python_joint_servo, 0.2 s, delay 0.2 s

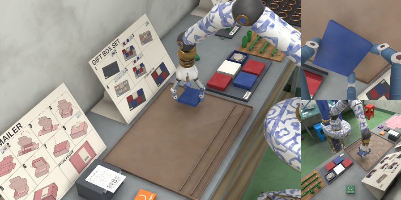R joints -14 48 -22 92 23 44 -18, 572 -11 72, 0 0 -100, 100 0 0, 90, tips 0 -67 146, 38 25 147, -39 25 146. Torso joints 531. Base. Camera -44 1222 1172, 42 -65 -63, -86 -50 -6
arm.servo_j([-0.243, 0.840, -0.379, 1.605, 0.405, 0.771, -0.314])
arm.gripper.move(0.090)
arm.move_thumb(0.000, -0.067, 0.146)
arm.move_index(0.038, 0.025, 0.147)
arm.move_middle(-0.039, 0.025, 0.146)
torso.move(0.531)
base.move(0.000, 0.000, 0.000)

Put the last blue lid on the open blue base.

arm.servo_j([0.004, 0.854, -0.368, 1.558, 0.387, 0.822, -0.525])
arm.gripper.move(0.076)
arm.move_thumb(0.000, -0.060, 0.147)
arm.move_index(0.036, 0.021, 0.147)
arm.move_middle(-0.038, 0.022, 0.146)
